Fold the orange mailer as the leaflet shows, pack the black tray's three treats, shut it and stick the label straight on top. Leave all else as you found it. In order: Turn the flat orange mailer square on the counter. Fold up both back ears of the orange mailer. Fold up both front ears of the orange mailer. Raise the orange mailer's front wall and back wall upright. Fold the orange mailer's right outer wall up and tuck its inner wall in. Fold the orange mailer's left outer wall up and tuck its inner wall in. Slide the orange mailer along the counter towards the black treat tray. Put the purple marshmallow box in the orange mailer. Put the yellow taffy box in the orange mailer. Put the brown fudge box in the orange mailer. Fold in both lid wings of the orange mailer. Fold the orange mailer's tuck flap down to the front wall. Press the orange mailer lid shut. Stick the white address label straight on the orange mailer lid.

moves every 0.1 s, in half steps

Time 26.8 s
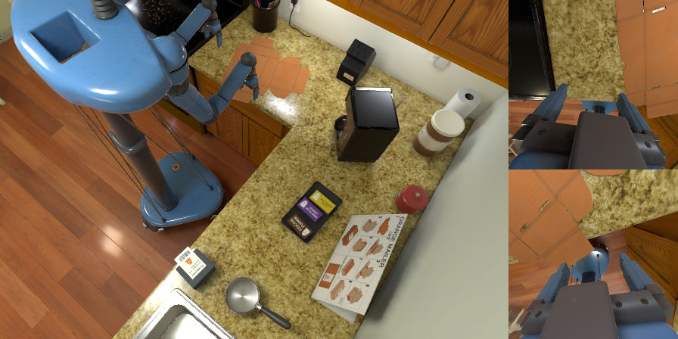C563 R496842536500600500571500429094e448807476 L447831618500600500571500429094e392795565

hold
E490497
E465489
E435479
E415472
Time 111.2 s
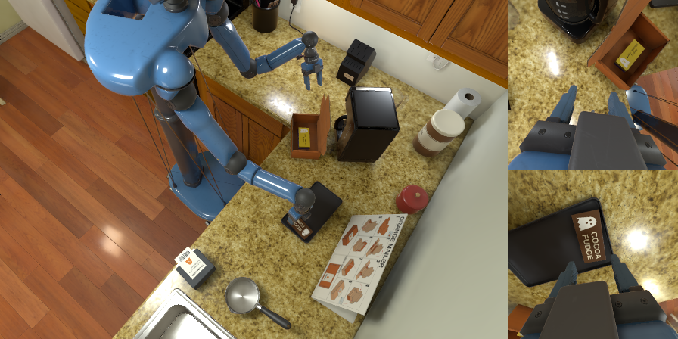C563 R550845365500600500423500437065e482795407 L578819526521588457412498453060e496805544

R500500497500498500500
hold
hold
hold
R514526485
R526550472497500500500
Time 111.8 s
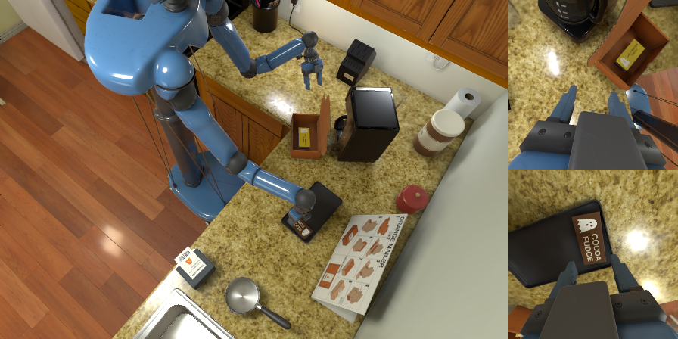C563 R551847363500600500423500436065e483794406 L578819527521588457412498453060e496805544

R523550472
R516542480
R510532490
R504522498500500500497
R507512510
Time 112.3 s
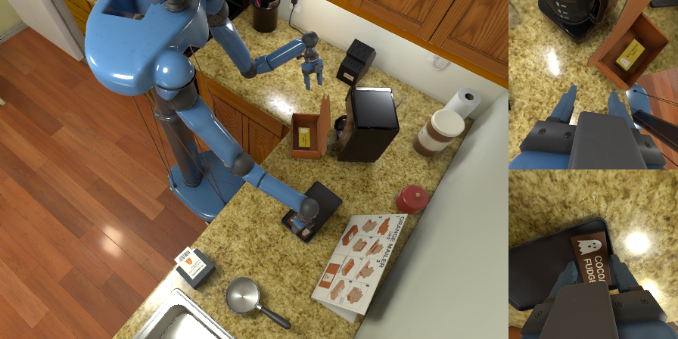C563 R555858359499600500423499436065e488788402 L578819526521588457412498453060e496805544

R515504514
R510502510
R504504504
R500508500
R500510500
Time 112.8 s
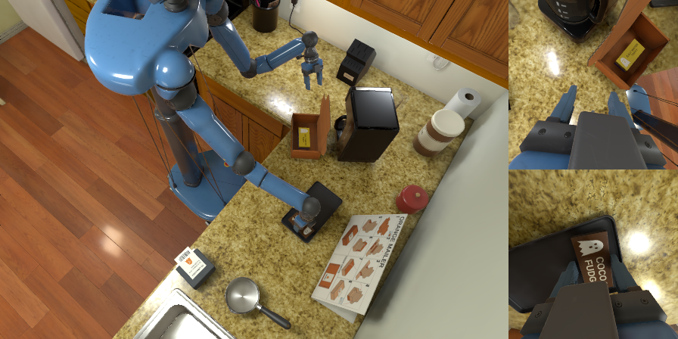C563 R557860361499600499423499436062e490787402 L578819527521588457412498453060e496805544

hold
R499502501
R499500501500500500497
hold
hold
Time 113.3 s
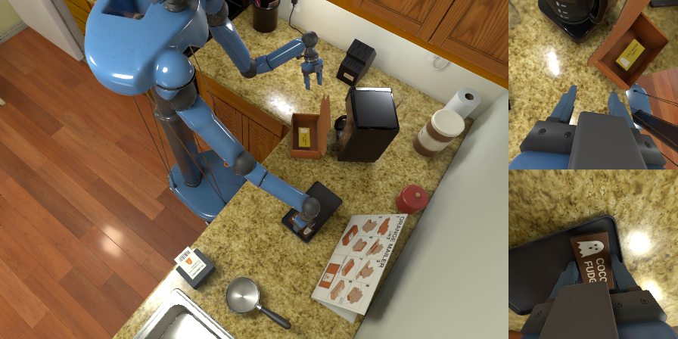C563 R557861361500600499423499436059e490787402 L578819527521588457412498453060e496805544

hold
R500500500500500500497
hold
R500498500500500500497
hold
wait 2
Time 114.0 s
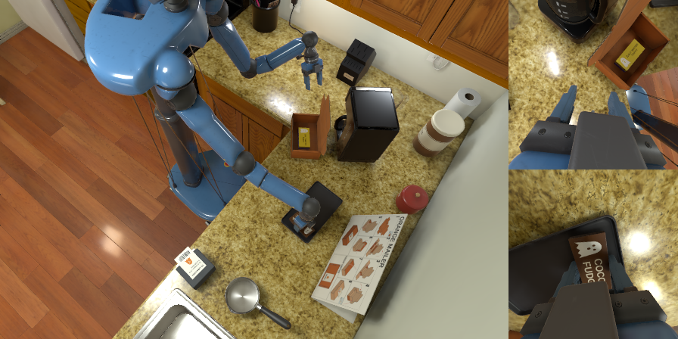C563 R557861361499600499423499436055e490787402 L578819527521588457412498453060e496805544

R500454506500500500497
R501410517
R502402540500508497500
R504414564501514496500
R503432585501518496500
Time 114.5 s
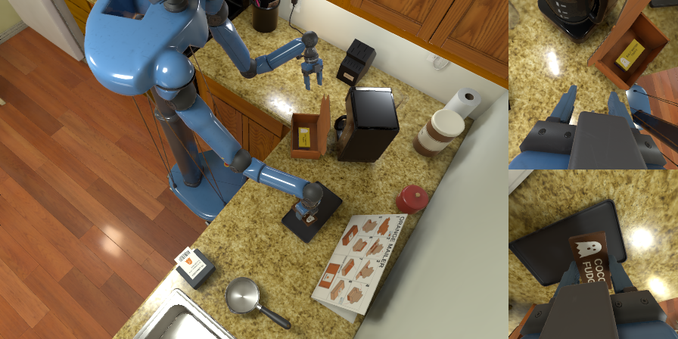C563 R558842369502600499420501440054e487792408 L578819526521588457412498453060e496805544

R507452599503520497500
R507470604503520497500
R507480607501520496500
R507490610503520494500
R507496610504520496500
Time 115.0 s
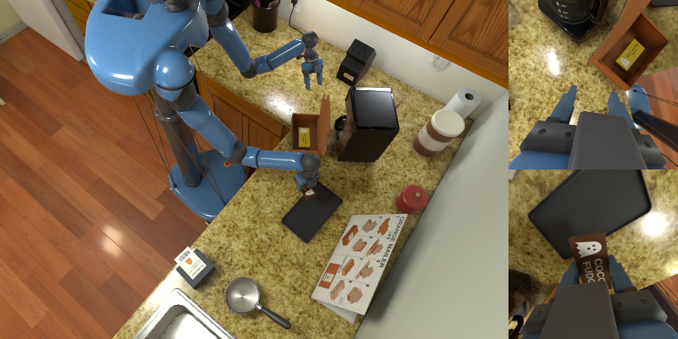C563 R560834400506600500409506458054e483798421 L578819527521588457412498453060e496805544

R506498609503520497500
R506498609501520496500
R506500609503520494500
R508500609504520496500
R508500609503518497500
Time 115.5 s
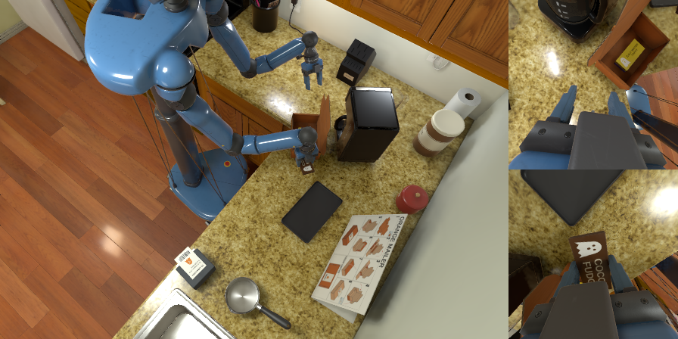C563 R562834430510599500403510476054e480801432 L578819527521588457412498453060e496805544

R507500607501518496500
R506502609503520494500
R506502609503520494500
R507506607503520494500
R507510604503518497500
